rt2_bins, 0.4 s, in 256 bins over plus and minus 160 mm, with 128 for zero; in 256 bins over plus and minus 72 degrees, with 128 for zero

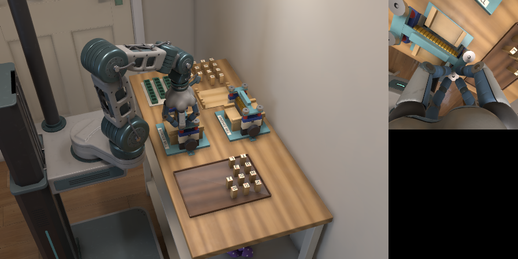R 372 -31 139, 0 0 -100, -20 -98 0, 20, tips 0 -19 156, 20 0 156, 0 19 156, -19 0 157. Base. Camera 52 -1112 1141, 24 70 -68, 95 -32 0

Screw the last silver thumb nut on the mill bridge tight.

0 128 128 128 128 128 64 215 128 117 132 144 128 135 128 142 134 111 128 136 128 128 128
